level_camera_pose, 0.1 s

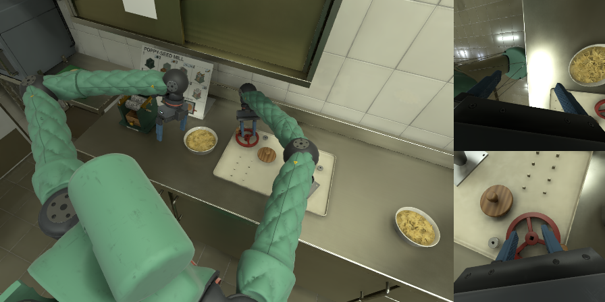R 157 945 860, 8 82 -57, -99 0 -14, 48. L -181 735 663, -15 96 -25, 61 29 74, 110. Base. Camera 999, 4 79 62, 100 -5 0
R539736465508582443401500486048 L455684416485596475561529574110 B500500500

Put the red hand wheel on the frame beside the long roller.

R539741465
